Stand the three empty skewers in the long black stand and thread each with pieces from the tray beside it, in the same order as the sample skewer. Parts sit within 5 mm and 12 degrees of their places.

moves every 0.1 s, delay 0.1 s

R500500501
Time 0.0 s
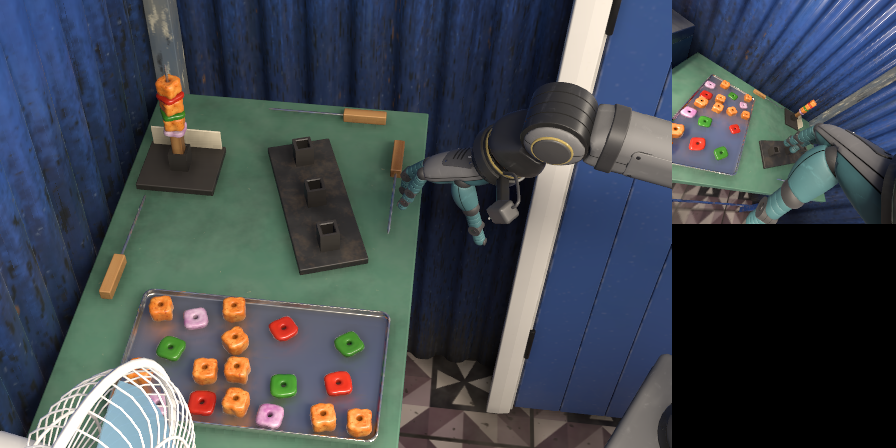C548 R527697434500600500419500558081t513490603i518589604m503590605e623665398

B503499504
B512497515
B524494531
B535492546
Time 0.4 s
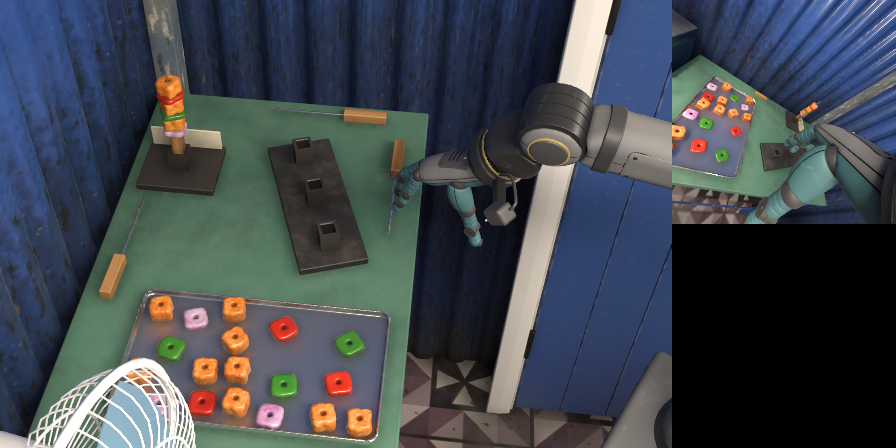C548 R524697433500600500417500556081t513490603i518589604m503590605e622665399

B544490559
B552489568
B557488574
B558488576
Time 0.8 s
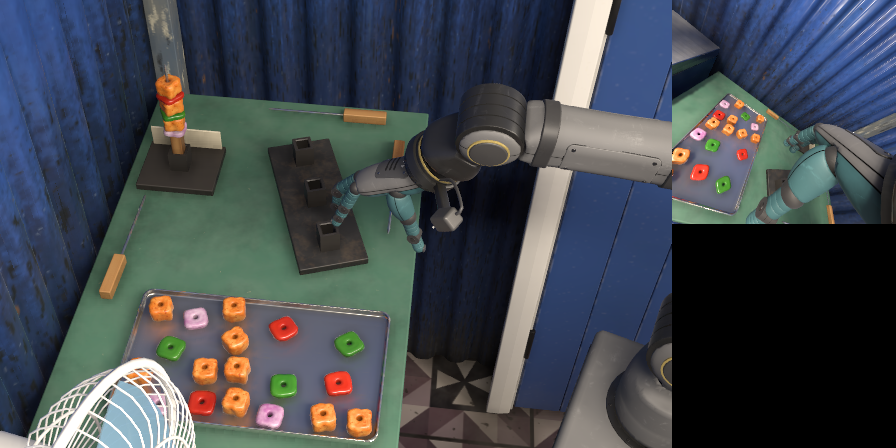C548 R502697427500600500408500538081t513490603i518589604m503590605e604665414

B557488574
B553489569
B546490560
B536492548
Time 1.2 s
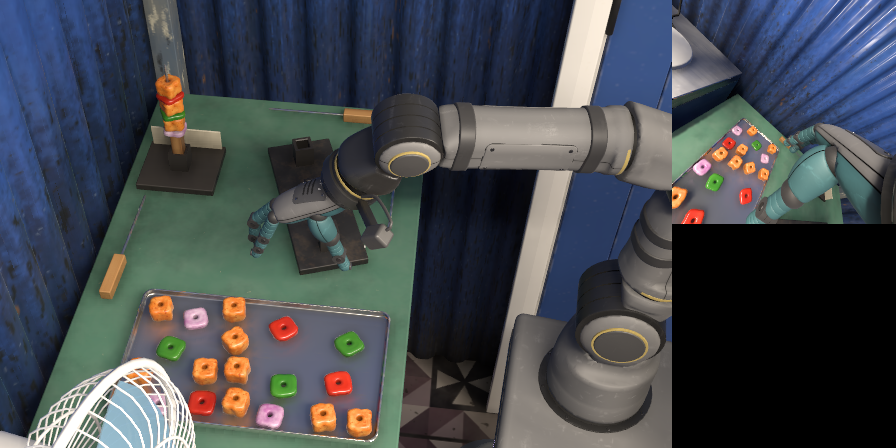C548 R485697418500600500402500521081t513490603i518589604m503590605e590665422

B525494533
B513497517
hold
hold
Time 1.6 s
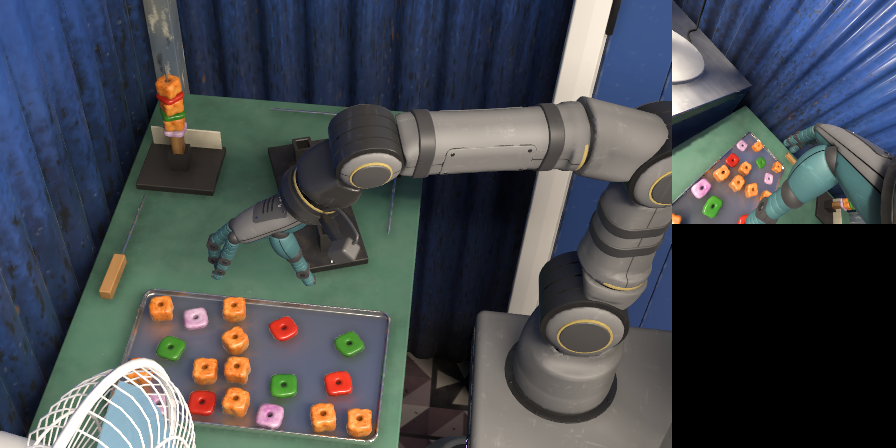C548 R477698413500600500401500513081t513490603i518589604m503590605e579665426

hold
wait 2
Rm500498500
Ri498500500m500483498
Ri496500500m500460486
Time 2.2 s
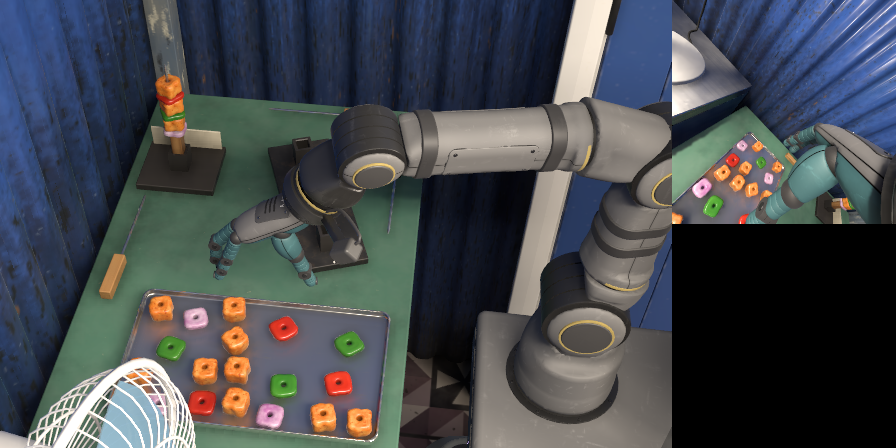C548 R478697413500600500401500513081t513490603i518589604m503588605e580665426

Ri496500500m501453466
Ri497500500m502467462
Rm501487472
Rm501497488
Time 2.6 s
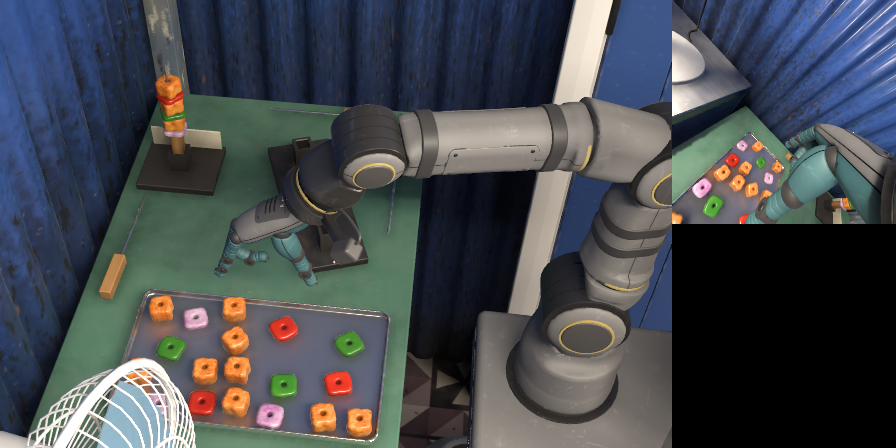C548 R478697413500600500401500513062t513490603i514589604m504539575e580665426

hold
Rt500501500i500499500m500500499
R502503512501504500500t500506501i500494501
R505508527503508499500t500511501i500489501
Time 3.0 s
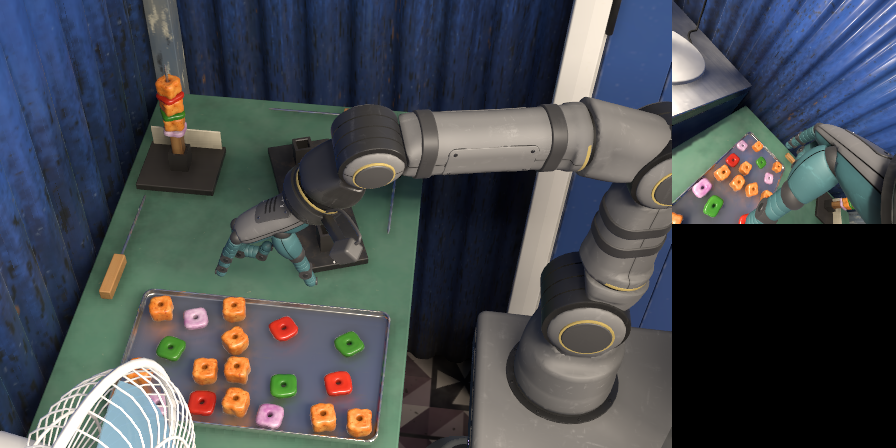C548 R478697413500600500401500513059t513490603i513588604m505537563e580665426

R508514544505514499500t500515501i500485501
R511518556506518498500t500513500i500487500
R512520563507521498500t500512500i500488500
R513520566507522497500t500503500i500497500
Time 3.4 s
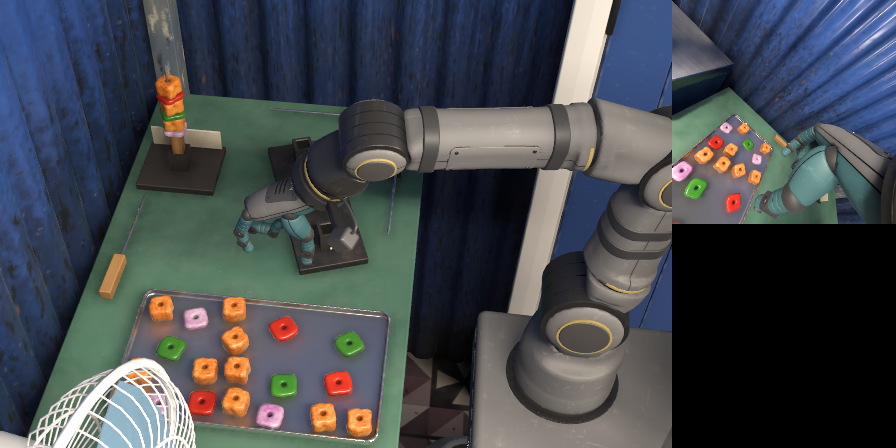C548 R481703430502600506405500532033t513508605i513569605m505537563e583666425

R512521567507522496500t501514499i501487499m500500498
R512521567507522496500t500502500i500497500m500500499
R512521567507521495500t500503500
R512521567507521495500m500500501
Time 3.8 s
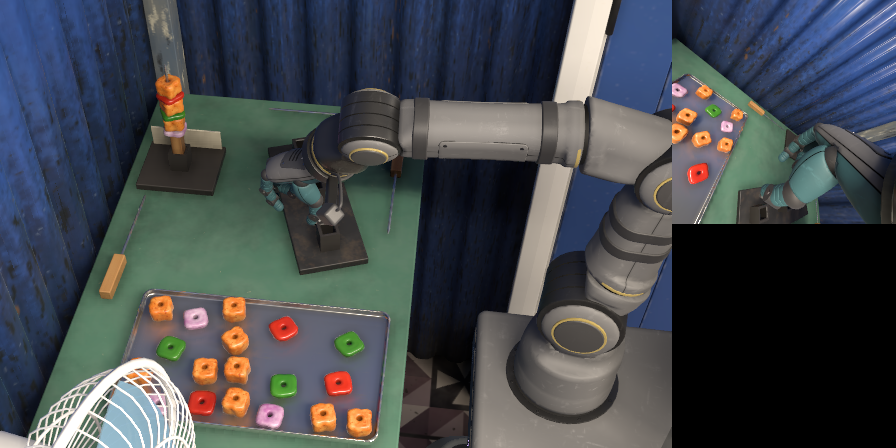C548 R484709449507599512414500552022t513515604i513562605m505537561e583666425

R512521567507521495500i499501500
R512521567507522495500
R512521568506522495500
R512522568506522494500
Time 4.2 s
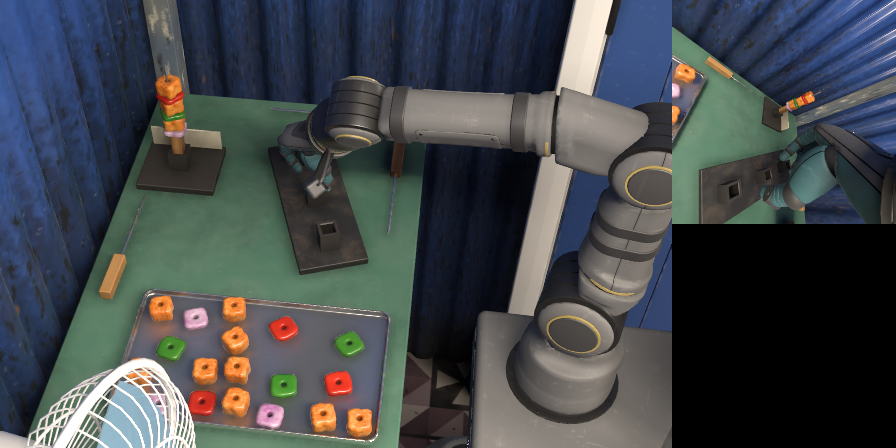C548 R489716472517597516430500571024t513514605i513564605m505537562e578665426

R512522568505522493500
R511522568505522493500
R511521568505521493500
R511521568505521493500
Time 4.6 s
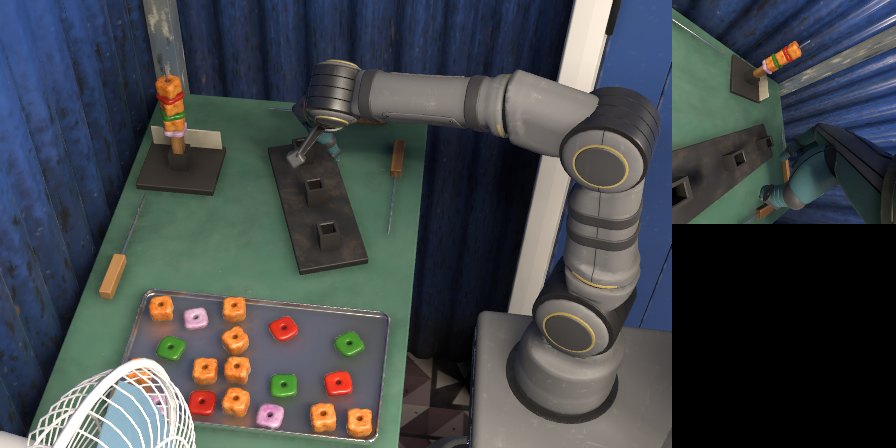C548 R493724497529594515452501588024t513514605i512564605m505537562e564666434

R512521568504521493500
R512522568503522493500
R512523569503522493500
R511524568502522492500
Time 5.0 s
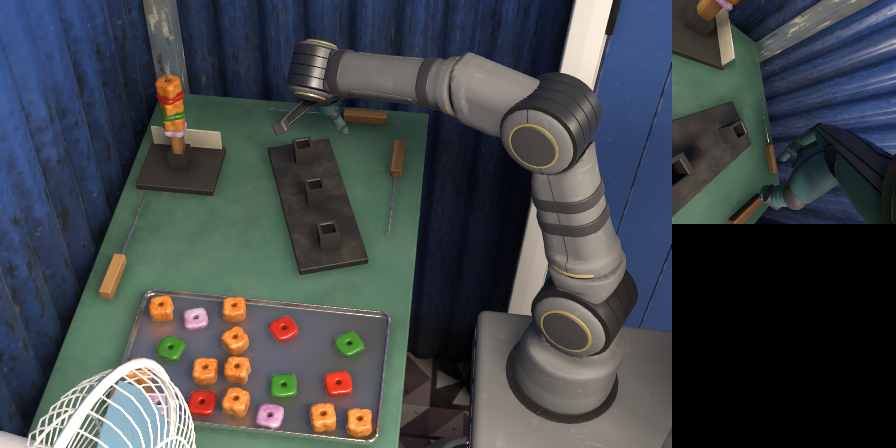C548 R497730516539592510472501596024t513514605i512564605m505537562e554669442

R511526567502522492500
R511528565502522492500
R509530555501520492500
R506531541501517493500
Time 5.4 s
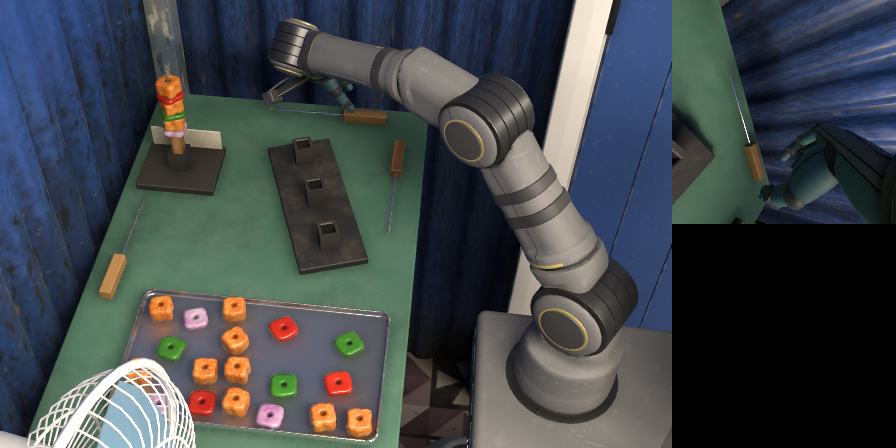C548 R501738538548587500498501600024t513514605i512564605m505537562e540681457

R503524524500512496500
R501514512501506498500
hold
hold
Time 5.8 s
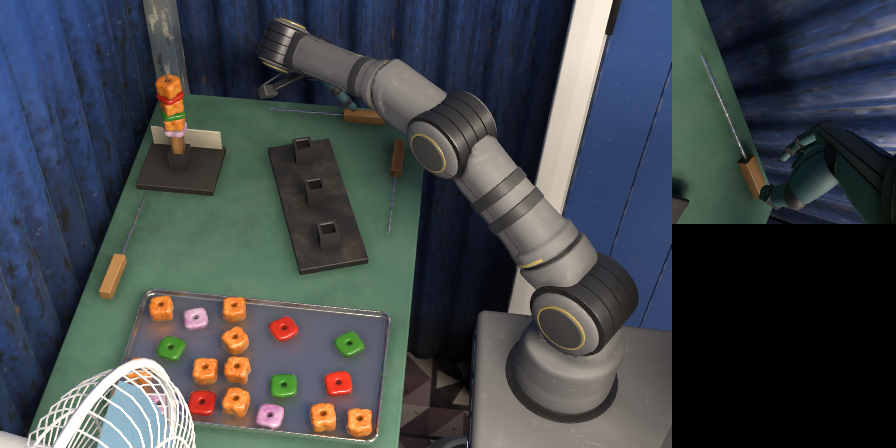C548 R503745546552585494511500599024t513514605i512564605m505537562e532695467

R500500500500500500500
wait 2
R499509499
R499518499t499503500i500497500
R500526498t499505500i500495500
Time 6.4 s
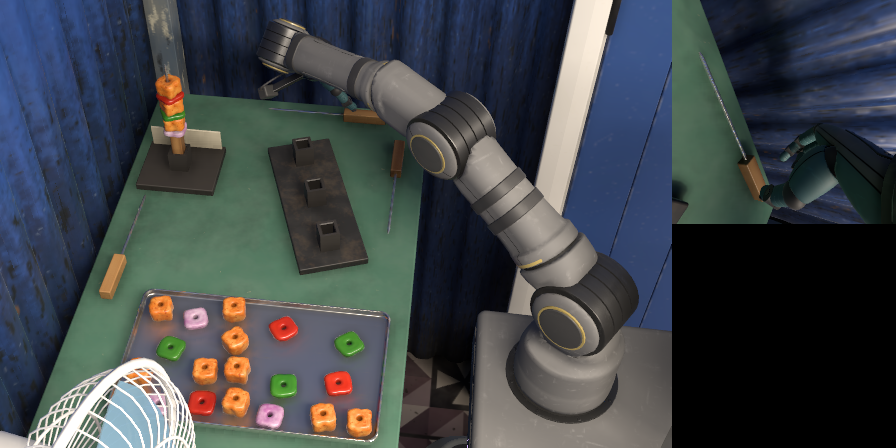C548 R503747546552585494512500599024t513514605i512564605m505537562e531696467

R500525498t500505500
R500518499t500505500i500495500
Rt500505500i500495500
R500503500t500504500i500495500
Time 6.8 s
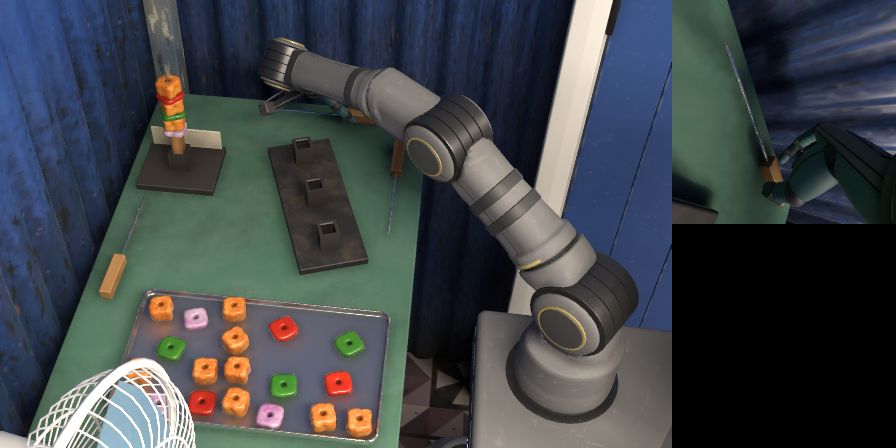C548 R503754546553585494512500599016t513519605i513560605m505537562e531697467

Rt500505500i500495500
Rt500505500i500495500
Rt500505500i500495500
Rt500505500i500495500
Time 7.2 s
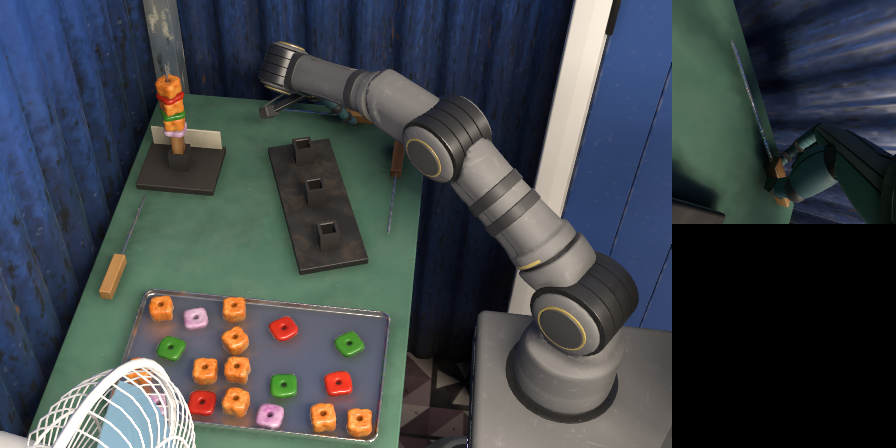C548 R503755546552585494512500599008t513525605i513554605m505537562e530697467

Rt501505498i501494498
Rt502515494i503485494m500500498
Rt503524490i505477489m500500497
Rt503526488i505476488
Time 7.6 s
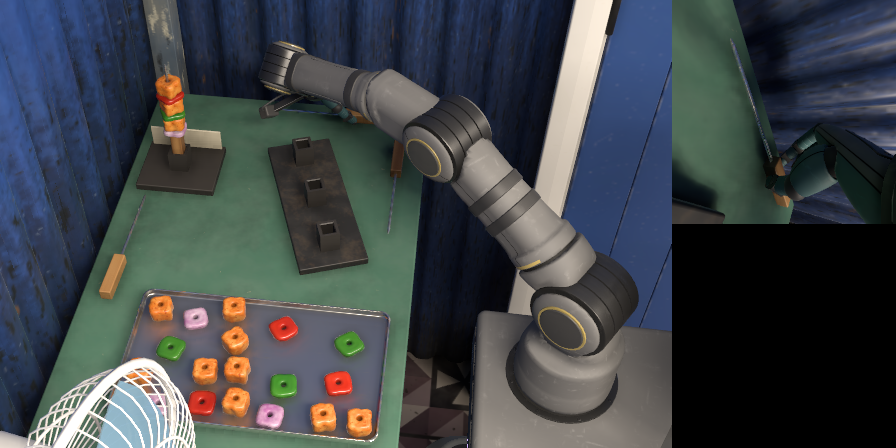C548 R503755546552585494512500599005t513527604i513551605m505537561e530697467

Rm500500497
hold
Rm500500497
R499499500
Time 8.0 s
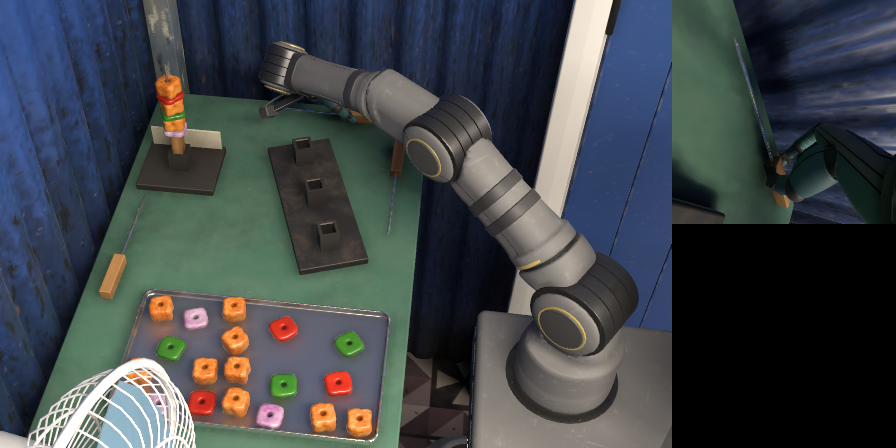C548 R503755546552585494512500599004t513527604i513551605m505537557e530697467

hold
Rm500500498
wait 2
R500484500501499504500t502525489i505476488m500500498
R500469500501498508500
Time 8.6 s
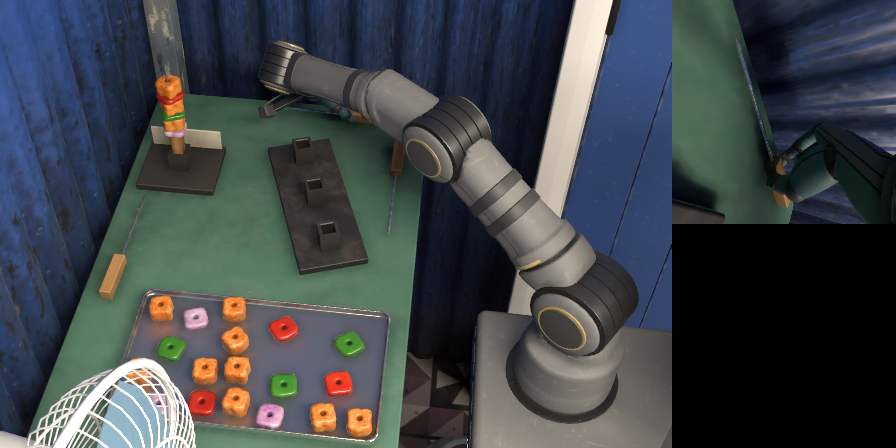C548 R502755546552585494512500599004t513527604i513551605m505537555e530697467

R501454499502497515500
R503449499501496519500e532462488
R503446499502495523500
R504445500501495524500
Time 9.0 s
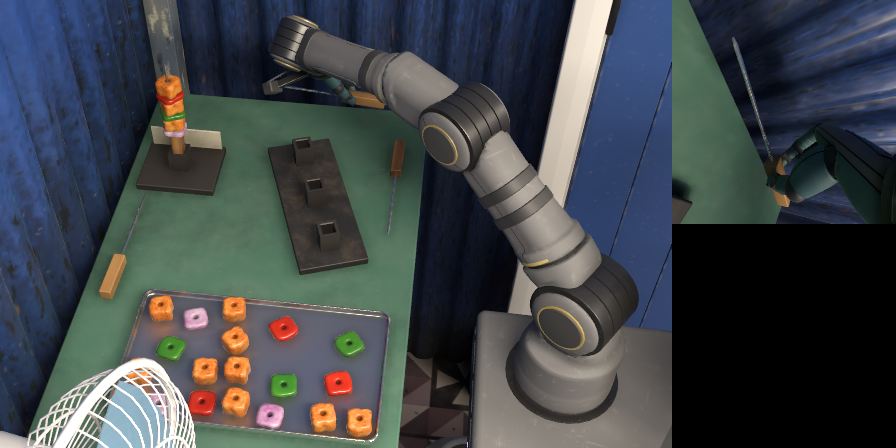C548 R502743546541591496509500600004t513527604i513551605m505537554e536688464

R503445500501495524500
R503446499501495524500
R502448497501495525500
R502451494500495525500
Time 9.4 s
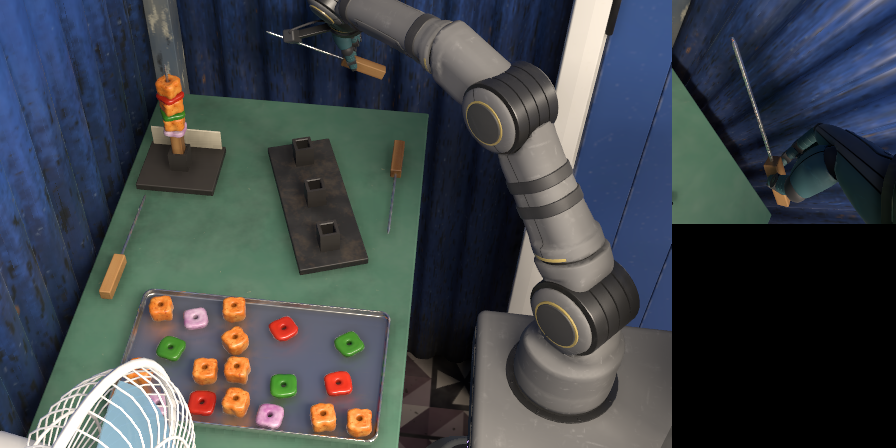C548 R502725546515599499503500600004t513528604i513551605m505537554e548678460

R500456488500495525500
R498461481499494525500
R495467471499494524500
R493473464499495524500
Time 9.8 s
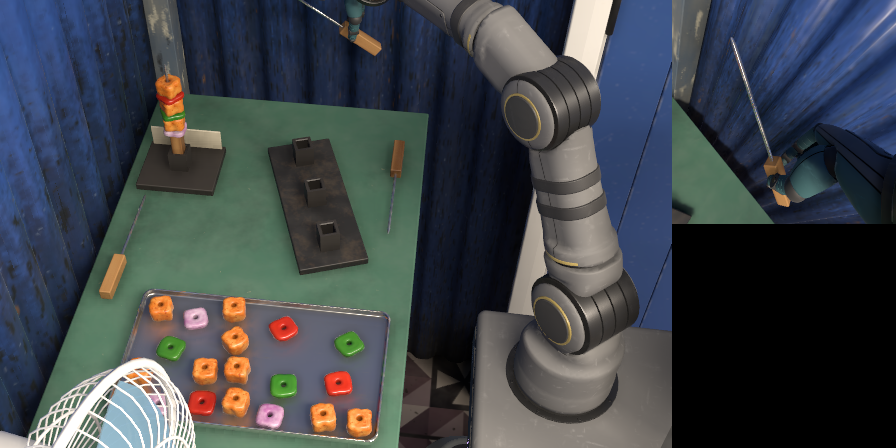C548 R502710543486599499496500600004t512528604i513551605m505537554e557671453

R491477459498495524500
R491480456498495525500
R490481454497494525500
R490482454497495524500
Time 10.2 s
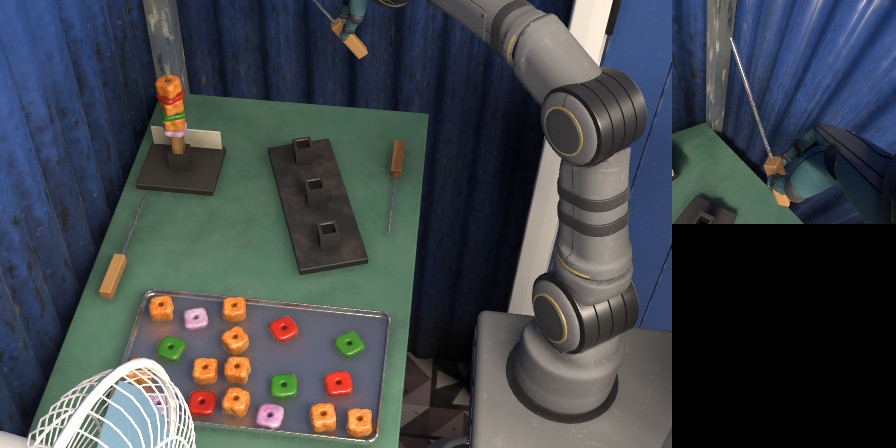C548 R498701528456590496489500599004t512528604i513551605m505537554e568666437

R490482454496495524500
R489482454496494524500
R489483454495494524500
R489488456495494524500
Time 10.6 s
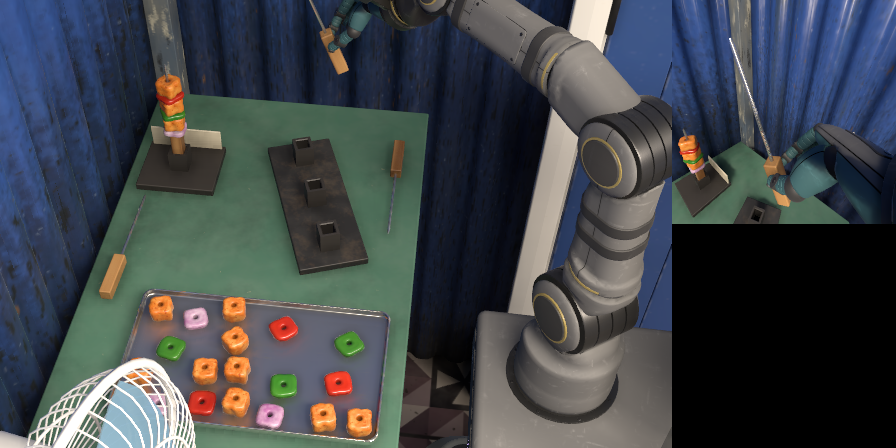C548 R494695514436576490484500599004t512528604i513551605m505537554e573665427

R489507460495495521500
R491529467496496518500e521504487
R494551479497497511500e515502500
R497563490t504525489m500501499e508500512
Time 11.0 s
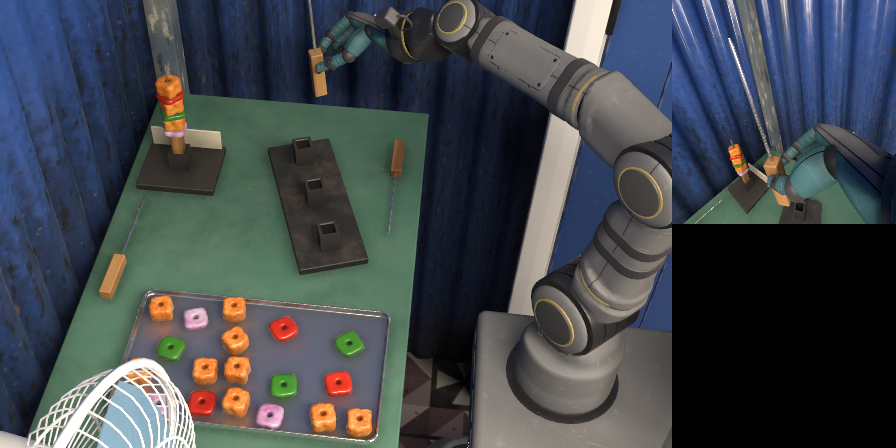C548 R490697499419556482478500598004t512528604i513551605m505537554e582667419

R498570497499499502500e499497521
R499571500
R500565501
R501553502
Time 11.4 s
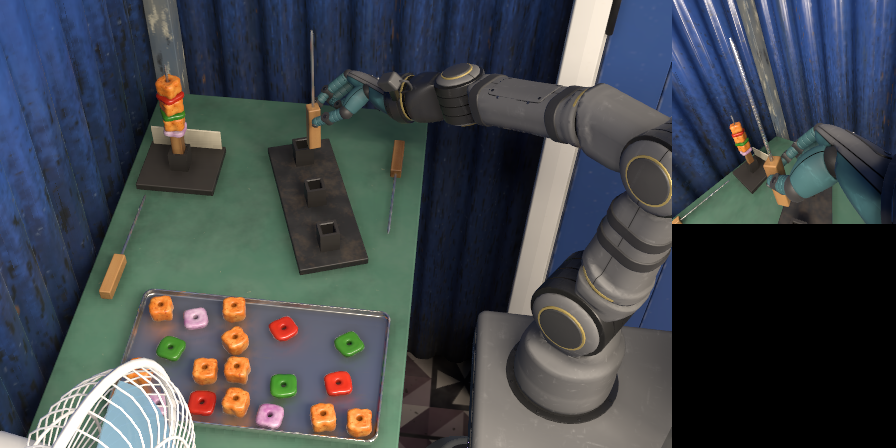C548 R490716497417552480476501597004t513528604i513551605m505538553e582666425

R501533501501501499500
R500516501
hold
hold
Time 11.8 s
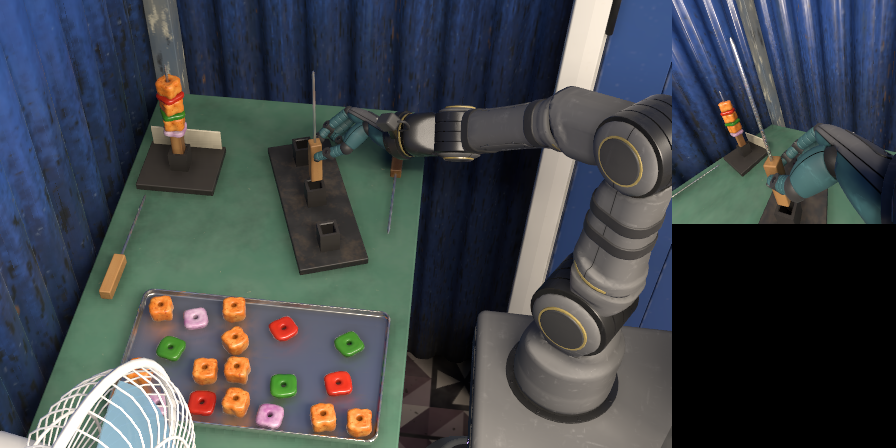C548 R490730497417553481477500597004t513528604i513551605m505538553e576665429

hold
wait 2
R499503500
R499505500500501501500
R499506500
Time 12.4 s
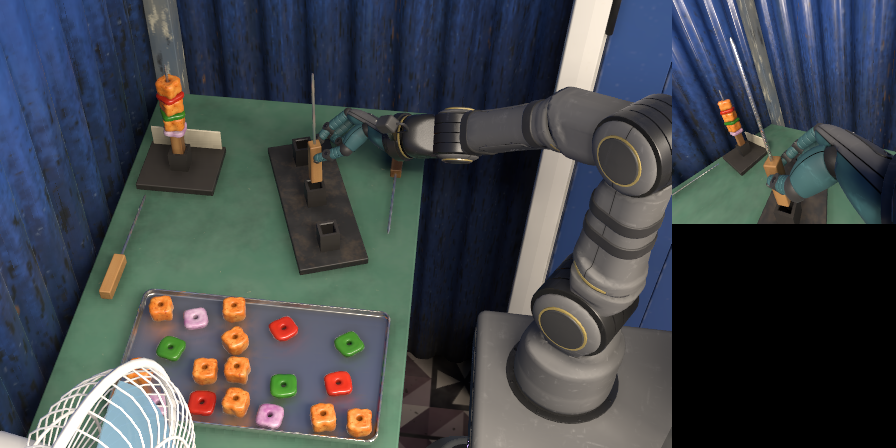C548 R490731497418553481477500597004t513528604i513551605m505538553e576665430

R499505500
R499504500
R499505500
R499505500
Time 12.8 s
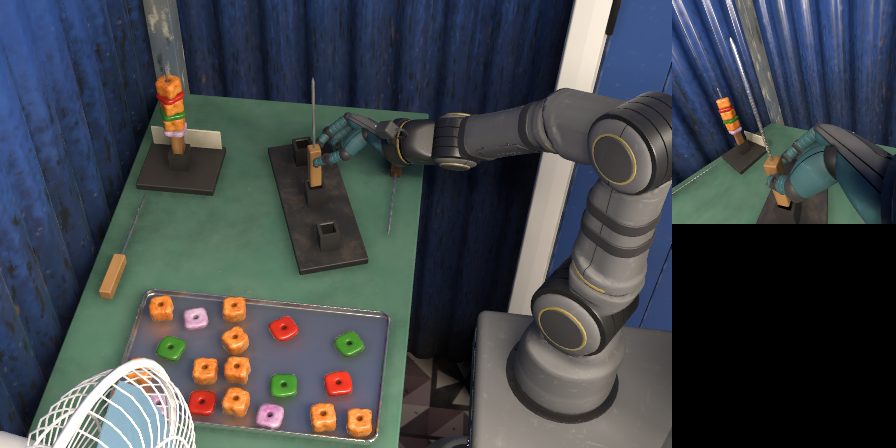C548 R490733497417553482478500598004t513528604i513551605m505538553e575665431

R499505500
hold
R500502501
hold
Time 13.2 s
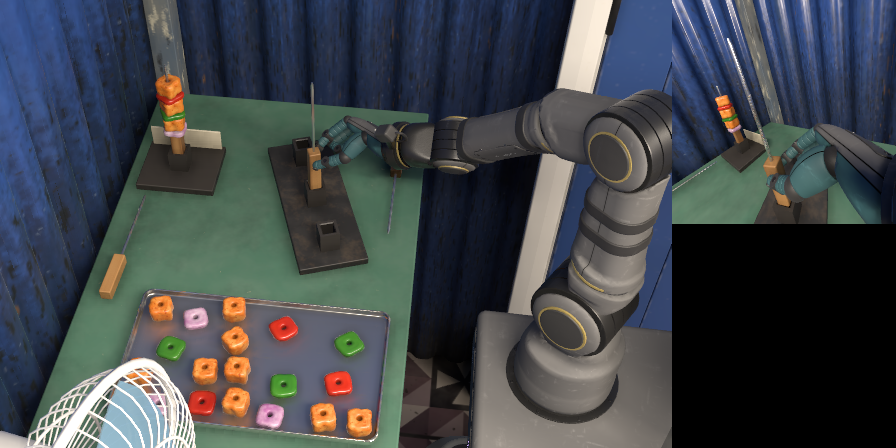C548 R490734497417553482478500598004t513528604i513551605m505538553e574665431

hold
hold
R499508500
R499515500
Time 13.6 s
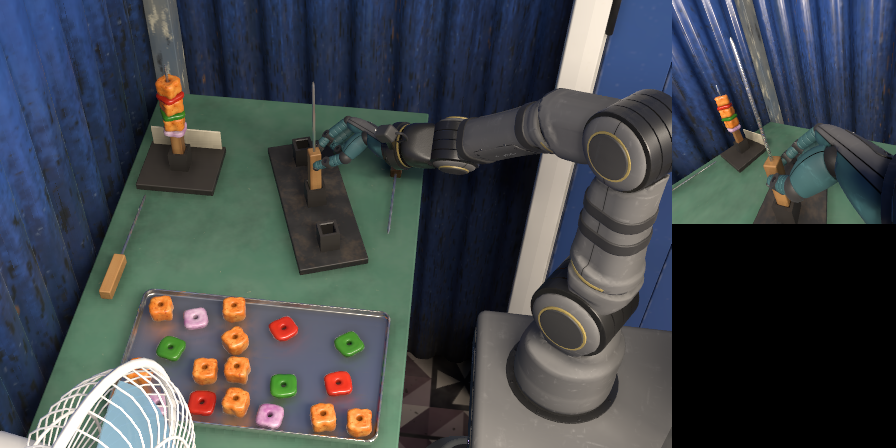C548 R490734497417553482478500598004t513528604i513551605m505538553e574665431

R500520500500500499500
R500519500t503519493i503481492
R500513500t501507498i501493498
R499508500t500499500i500501500
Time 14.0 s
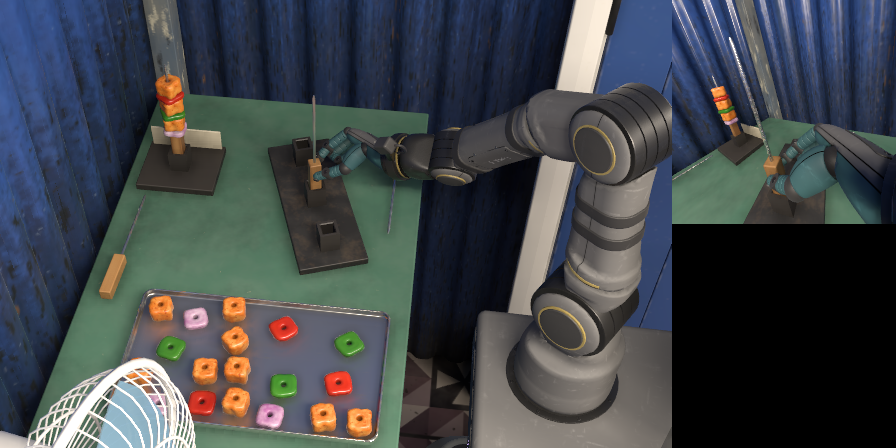C548 R490740497417553482478500598005t513527604i513551605m505538553e571665434

Rt500499500i500501500
Rt500498500i500501500
Rt500498500i500502500
Rt500494500i500505500m500500501
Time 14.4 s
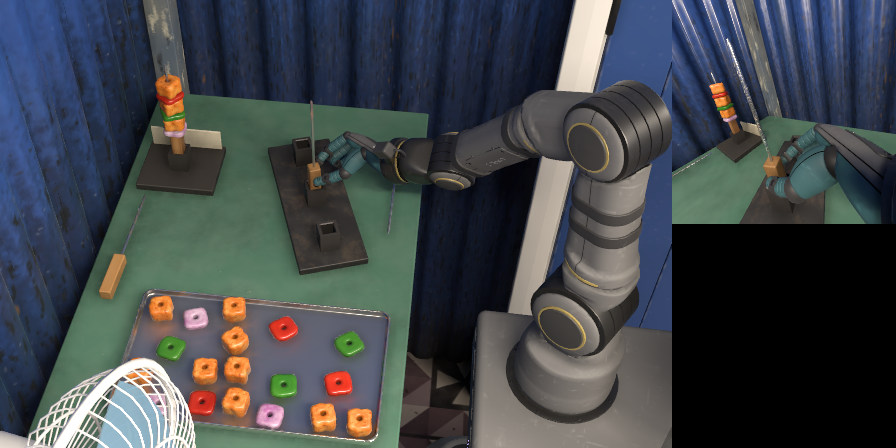C548 R490742497417553482478500598008t512525604i513553605m505538553e569665435

Ri500506500m500501503
Ri500504500m500499504
Rm500500505
R507495502t501496500i500504500m500500505
